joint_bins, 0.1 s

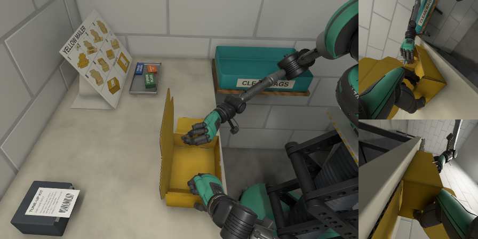R joints 17 39 -42 105 42 -6 -75, 536 -63 54, 93 9 -35, -3 98 19, 0, tips 15 38 123, 27 49 124, 6 51 125, -10 43 56, -22 41 51. L joints 22 44 -24 102 85 -58 -82, 497 150 50, 43 -19 -89, 4 98 -19, 31, tips 15 -24 124, 24 -71 126, 6 -70 125, -10 -40 66, -22 -39 59. Torso joints 253. Base. Camera 545 483 670, 2 -72 -69, -100 -4 2

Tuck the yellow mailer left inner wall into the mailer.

128 128 128 128 128 128 128 0 129 129 128 128 127 127 128 128 128 128 128 128 128 128 128 124 130 125 136 110 136 137 78 128 130 129 128 128 128 128 127 129 128 128 128 128 128 128 128 128 128 128
